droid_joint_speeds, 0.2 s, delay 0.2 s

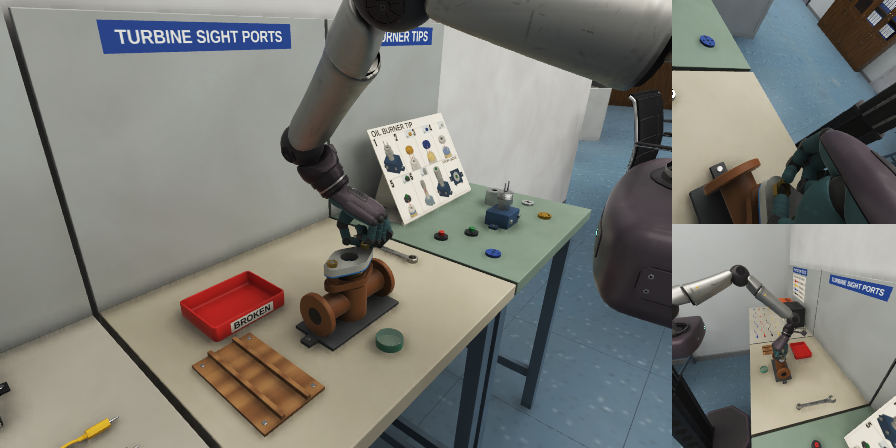R joints -21 76 -36 68 18 78 142, 535 -49 134, 0 0 -100, -88 -47 0, 5, tips 18 32 106, 18 59 108, 6 44 71, -10 40 63, -21 39 57. Torso joints 921. Base. Camera 121 543 505, 58 -71 -40, -78 -63 -1

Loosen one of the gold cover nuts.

[-0.41, -0.31, 0.05, 0.97, -0.87, -1.66, -1.04, 1.00, 0.000, 0.000, 0.000, 0.000, 0.000, 0.000, 0.000, 0.000, -0.010, 0.000, 0.000, -0.009, -0.002, -0.001, -0.005, 0.009, 0.000, 0.000, 0.00]
